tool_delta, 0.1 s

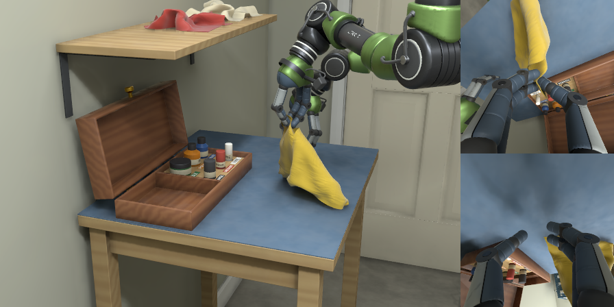R 177 492 1474, -19 95 -24, 77 -1 -64, 31, tips 0 -25 146, 12 23 146, -12 23 146. L 135 372 1292, -9 99 12, -82 0 -57, 0, tips 0 7 143, 12 -4 146, -12 -3 144. Base. Camera 559, 0 33 94, 100 0 0

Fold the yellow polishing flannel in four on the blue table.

R500500500500500500501t500500500i500500500m500500500 L487506475501499509500t500477486i500521488m500517491
